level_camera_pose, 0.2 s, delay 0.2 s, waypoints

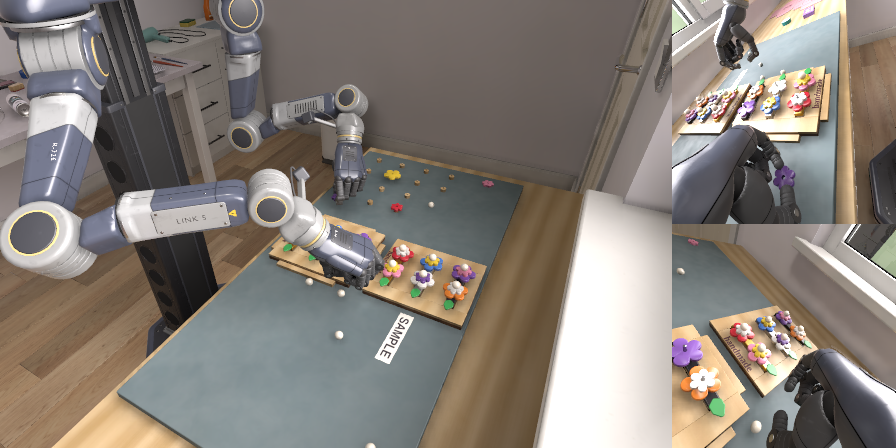R 13 543 566, 2 99 15, 100 -1 -7, 13, tips 17 27 107, 17 67 108, 6 44 74, -10 41 64, -22 40 58. L -14 584 883, -17 99 -2, -9 1 100, 10, tips 18 -29 106, 18 -64 108, 6 -44 68, -9 -40 60, -20 -39 55. Base. Camera 614, -2 60 80, 100 3 0
R503636391502599515600499493013t500500500i500500500m500500500r500500500l500500500 L497646471483599498491501600010t500500500i500500500m500500500r500500500l500500500 B500500500

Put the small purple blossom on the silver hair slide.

R503637368502600510599499487014m500500501r500499502l500500501 L494635457483598495478501598000t500496498i501506498m500500497r500499497l500500498 B499500500
